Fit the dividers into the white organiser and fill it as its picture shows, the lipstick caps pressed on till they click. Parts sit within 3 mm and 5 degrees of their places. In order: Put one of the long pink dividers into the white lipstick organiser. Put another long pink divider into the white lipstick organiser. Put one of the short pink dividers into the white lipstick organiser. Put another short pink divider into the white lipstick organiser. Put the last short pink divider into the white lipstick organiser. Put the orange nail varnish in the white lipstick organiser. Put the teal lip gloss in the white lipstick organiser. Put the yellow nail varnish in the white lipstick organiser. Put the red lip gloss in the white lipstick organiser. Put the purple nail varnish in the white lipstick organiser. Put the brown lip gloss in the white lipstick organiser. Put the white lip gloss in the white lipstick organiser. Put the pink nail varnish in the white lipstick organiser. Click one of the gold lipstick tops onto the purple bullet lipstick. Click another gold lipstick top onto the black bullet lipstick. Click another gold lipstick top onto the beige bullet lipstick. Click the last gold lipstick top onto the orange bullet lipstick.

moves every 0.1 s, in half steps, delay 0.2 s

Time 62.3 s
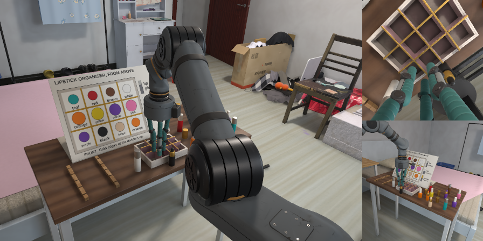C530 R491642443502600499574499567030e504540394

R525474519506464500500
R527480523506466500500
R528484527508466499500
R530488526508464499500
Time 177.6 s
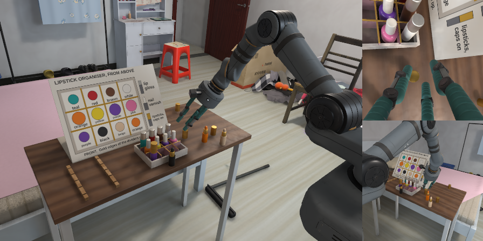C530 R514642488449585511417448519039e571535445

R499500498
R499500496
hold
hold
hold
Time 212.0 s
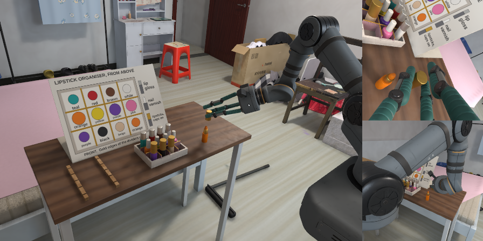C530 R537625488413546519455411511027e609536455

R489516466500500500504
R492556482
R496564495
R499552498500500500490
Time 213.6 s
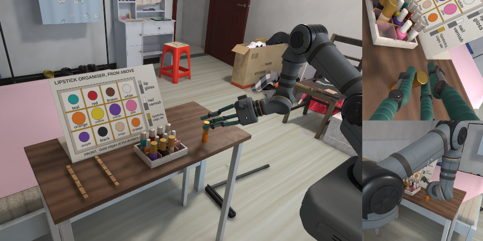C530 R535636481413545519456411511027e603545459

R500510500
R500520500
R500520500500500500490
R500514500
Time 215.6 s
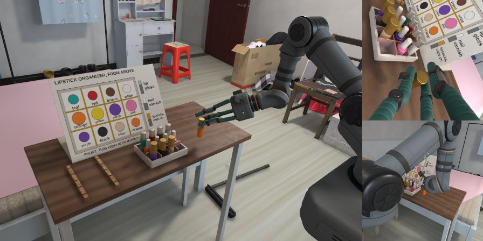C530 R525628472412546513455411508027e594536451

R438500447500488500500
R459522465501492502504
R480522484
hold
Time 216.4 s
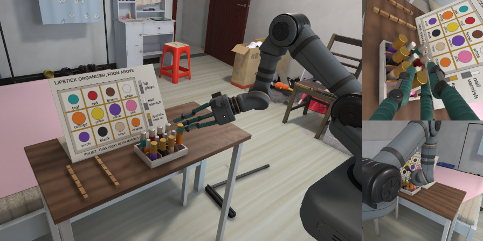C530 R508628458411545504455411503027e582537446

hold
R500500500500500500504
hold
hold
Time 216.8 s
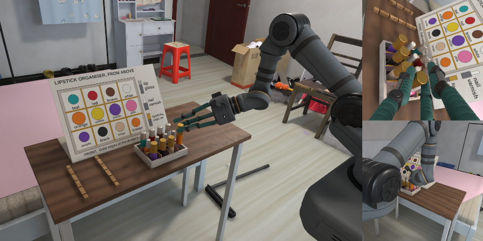C530 R508628458411546504455411503027e582536446

hold
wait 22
R502516499
R502534499
R501538502500500500490
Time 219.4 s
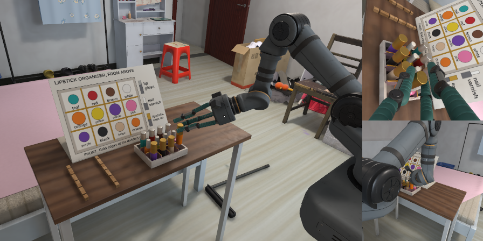C530 R508629458411546504454411503027e581538446

R501534502
R500526500500500500504
R500518500
R500512500
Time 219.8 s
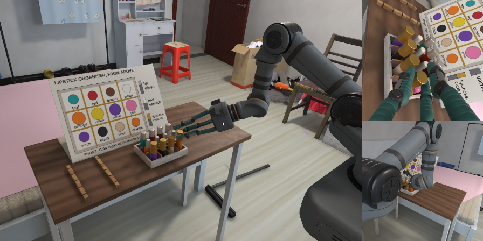C530 R508636458411545504455411503027e579545449

R500506500499500498515
R500500500499500498509
R500500500500500500500
hold
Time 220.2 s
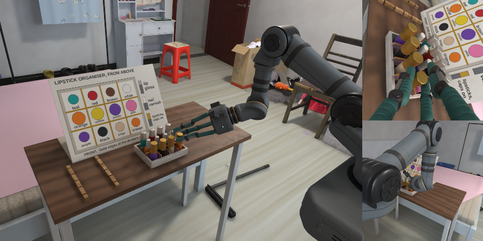C530 R508638458411546504454411503028e579545450

hold
hold
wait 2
R500488500
R501472497500500500524
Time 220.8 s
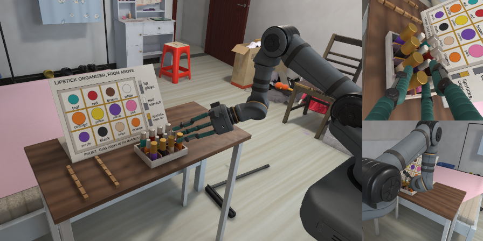C530 R508638458411546504454411503036e579546450

R506450492
R511434484
R523428467
R535428453
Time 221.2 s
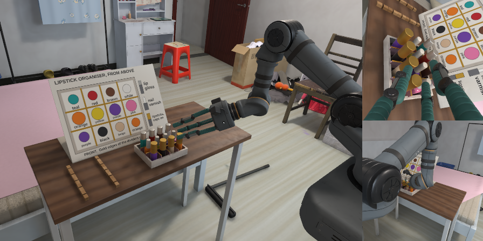C530 R509630457411546504454411503045e582536446

R544436441e546436447
R547446434e554446440
R544460441e552464447
R535474453e541476459
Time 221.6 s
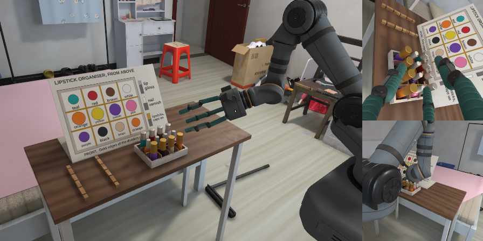C530 R518614445411546505454411503060e591522434

R518488473e521492480
Re507498496
hold
hold
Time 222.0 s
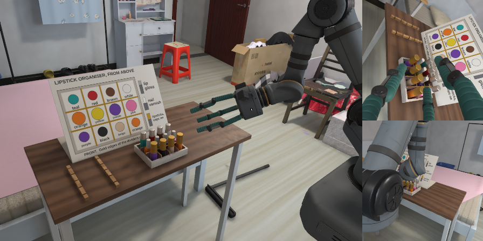C530 R523610438411546505454411503060e597518428

hold
hold
hold
hold
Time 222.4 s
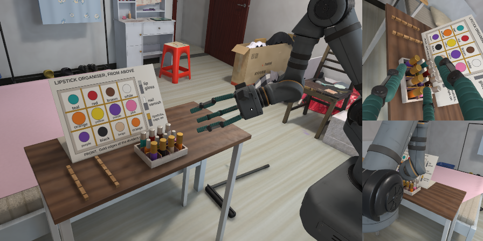C530 R523610438411546504454411503060e597519428

hold
hold
hold
hold
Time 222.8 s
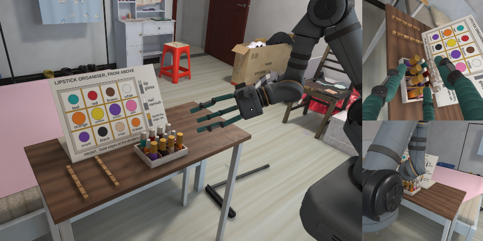C530 R523610438411546504454411503060e597519428

hold
hold
hold
hold
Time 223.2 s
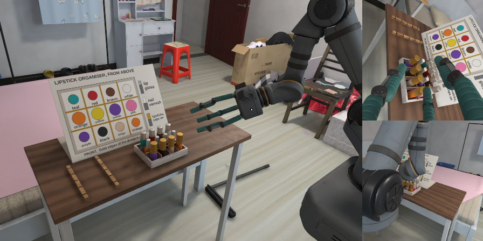C530 R523610438411546504454411503060e597519428

done
